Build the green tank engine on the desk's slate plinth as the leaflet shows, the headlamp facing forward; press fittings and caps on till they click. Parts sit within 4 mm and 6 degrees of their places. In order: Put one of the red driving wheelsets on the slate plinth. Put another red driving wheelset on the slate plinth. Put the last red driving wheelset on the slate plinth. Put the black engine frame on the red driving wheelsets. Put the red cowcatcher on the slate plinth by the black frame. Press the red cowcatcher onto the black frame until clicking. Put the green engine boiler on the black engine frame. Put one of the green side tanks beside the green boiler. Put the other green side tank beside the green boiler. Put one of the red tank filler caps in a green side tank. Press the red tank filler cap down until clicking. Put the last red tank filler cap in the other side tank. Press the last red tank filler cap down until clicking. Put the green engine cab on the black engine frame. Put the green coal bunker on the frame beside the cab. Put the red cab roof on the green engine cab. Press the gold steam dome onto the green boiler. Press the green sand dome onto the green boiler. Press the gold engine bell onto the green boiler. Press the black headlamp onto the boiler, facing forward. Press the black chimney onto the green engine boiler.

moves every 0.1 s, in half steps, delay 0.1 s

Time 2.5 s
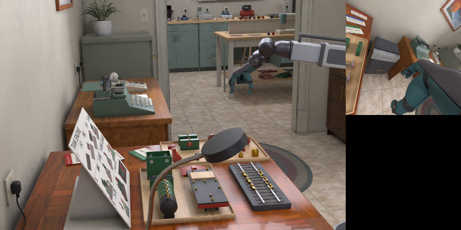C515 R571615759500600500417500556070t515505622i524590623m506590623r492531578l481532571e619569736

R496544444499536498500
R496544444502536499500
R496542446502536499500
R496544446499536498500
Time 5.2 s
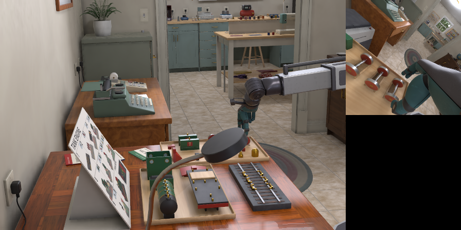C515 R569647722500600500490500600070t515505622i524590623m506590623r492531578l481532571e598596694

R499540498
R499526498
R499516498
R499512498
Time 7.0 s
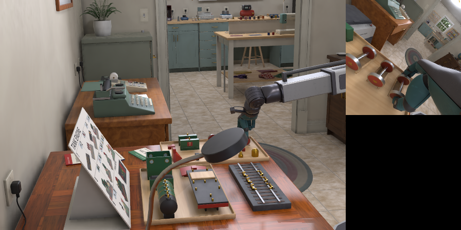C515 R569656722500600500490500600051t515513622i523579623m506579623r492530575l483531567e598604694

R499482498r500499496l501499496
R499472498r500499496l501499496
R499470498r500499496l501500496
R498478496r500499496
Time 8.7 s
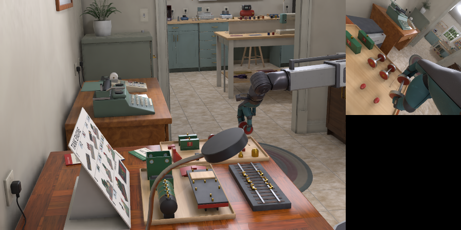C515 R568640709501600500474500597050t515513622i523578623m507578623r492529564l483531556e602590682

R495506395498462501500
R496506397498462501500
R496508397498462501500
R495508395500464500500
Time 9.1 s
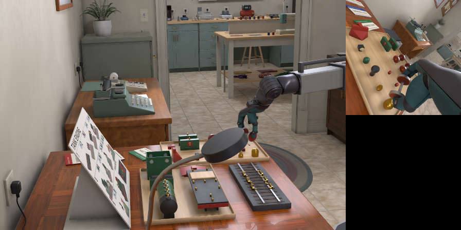C515 R567640685501600501446500584050t515513622i524578623m507578623r492529564l483531556e607591667

R496508397500464500500
R496508397497462499500
R496506397497462499500
R496506397498462501500
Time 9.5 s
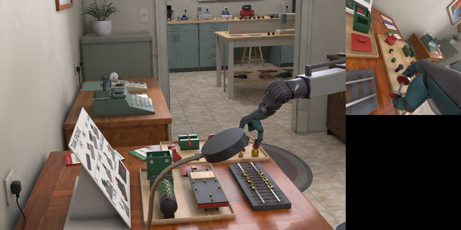C515 R567641666501600501428499569050t515513622i524578623m507578623r492529564l483531556e611592653

R495508395498462501500
R496508397500464500500
R496508397499464498500
R495508395497462499500
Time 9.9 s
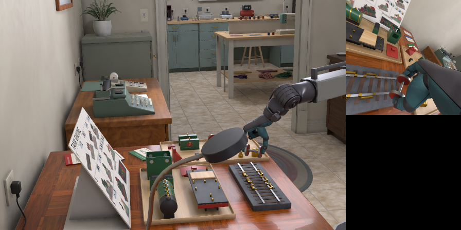C515 R566642641500600502410500543050t515513622i524578623m507578623r492529564l483531556e612592640

R494508398498462501500
R496508397498462501500
R496508397497462499500
R495508404499466498500
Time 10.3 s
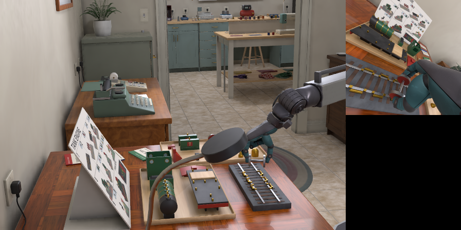C515 R565643619500600501401500516050t515513622i524578623m507578623r492529564l483531556e612593627

R496510415500470500500
R496516435498476501500
R497524459498484501500
R497524477
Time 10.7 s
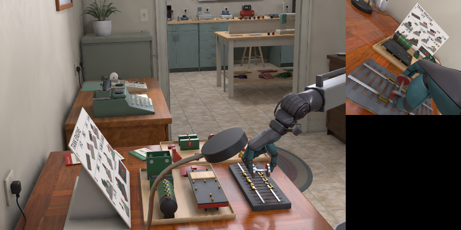C515 R564644602501600502400501496050t515513622i524578623m507578623r492529564l483531556e610595617

hold
hold
hold
R497504499500498500500
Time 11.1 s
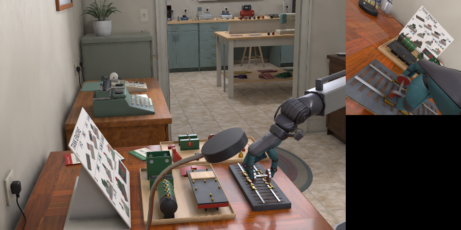C515 R564647598500600501400500491050t515513622i524578623m507578623r492529564l483531556e610597615

hold
R501506497499500498500
R503510496
R501514497
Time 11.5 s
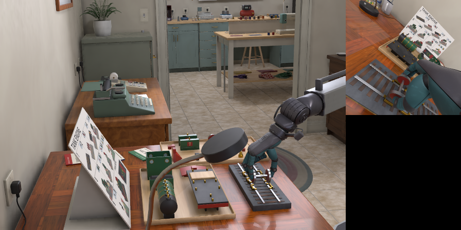C515 R564647598501600501400501490050t515513622i524578623m507578623r492529564l483531556e610597616

R501516497
R499516498
R499514498
R499512498
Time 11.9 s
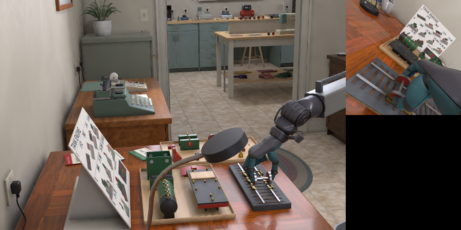C515 R565650598501600500400501490050t515513622i524578623m507578623r492529564l483531556e610599616

R499510498
R499508498
hold
Ri500491499m499491499
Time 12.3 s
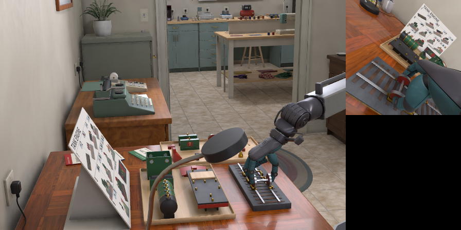C515 R565651598501600500400501491050t515513622i524578623m507579623r492529564l483531556e610601616

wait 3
Rt500507499i500495500m500496499
Rt500501500i499500500m500500499r500500499
Rt500499500i500501500m500501500r500500499
Rr499500500
Rt500499500i500501500m500501500r499500500
Rt500499500i500501500m500501500r500501500
Rt500495500i500505500m500505500r500500501l500500501
Rt500495499i500505500m500506500r500500505l500501505
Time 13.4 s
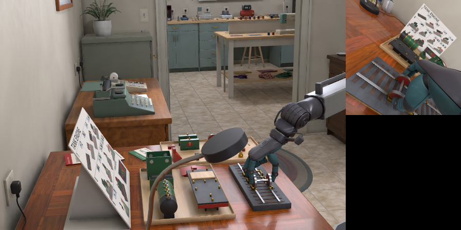C515 R565651598501600501400501490055t515511622i524581623m506581623r492529565l483531556e610601616

Rt500498500r500499506l500500505
Rt500501500i500502500m500502500r499502508l500501509
Rr499502506l500500505
Rr500501503l500501504
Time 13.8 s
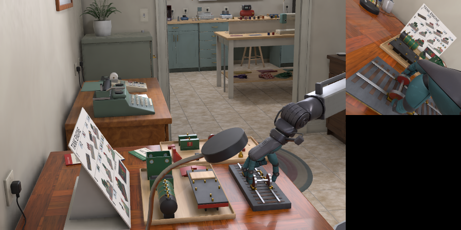C515 R565651598501600501400501490063t515508622i524586623m506586623r492529572l482531564e610601616

Rr500501503l500501502
Rr500501503l500501502
R498498496l500501502
R498486496r500501502l500500504
R499470498l500500504
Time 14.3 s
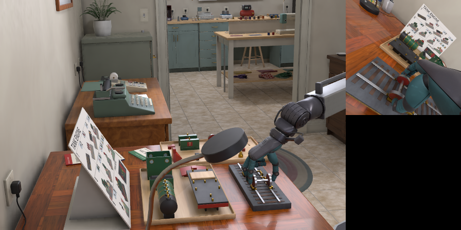C515 R565650598501600500400501490063t515509622i524586623m506586623r492531577l482532567e610600616

R499458498
R499458498
R499466498
R499480498
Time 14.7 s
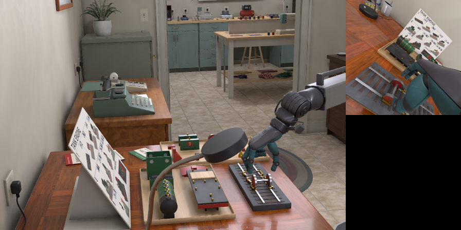C515 R565641598501600500400501491063t515509622i524586623m506586623r492532578l482532570e610593616

hold
hold
hold
hold
B501500500
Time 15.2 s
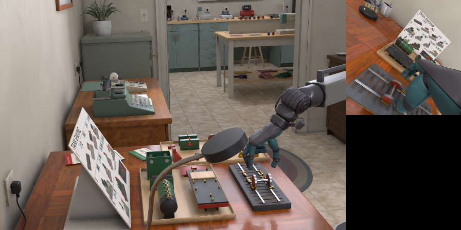C515 R565639598501600500400501490063t515509622i524586623m506586623r492532578l482532570e610590615

B506496500
B517490500
B529484500
B540478500
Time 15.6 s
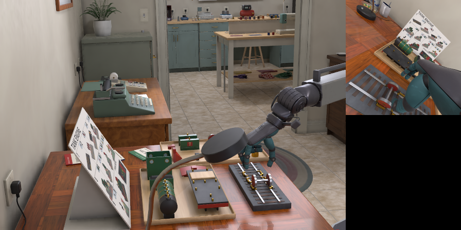C515 R562638599500600501400501490063t515509622i524586623m506586623r492532578l482532570e606590617

B548474500
B552471499
B553470499
B552471500
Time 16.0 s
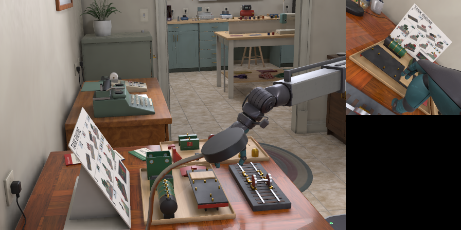C515 R536639606501600501400501491063t515509622i524586623m506586623r492532578l482532570e585590623

B548474500
B540478500
B529484500
R501502497 B517491500
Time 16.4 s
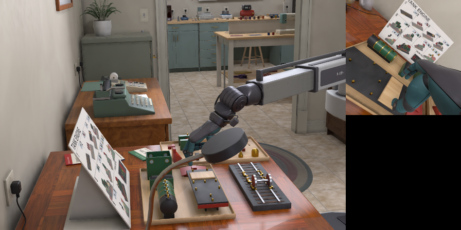C515 R516639612501600500400501491063t515509622i524586623m506586623r492532578l482532570e563590629

hold
hold
hold
hold
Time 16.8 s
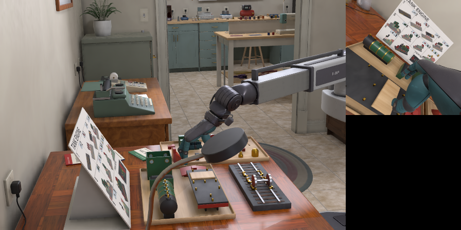C515 R513638613501600501400501491063t515509622i524586623m506586623r492532578l482532570e559590630

hold
hold
hold
R505506515500508500500t500497500i500503500m500502500
R513506534500516500500i500504500m500504500
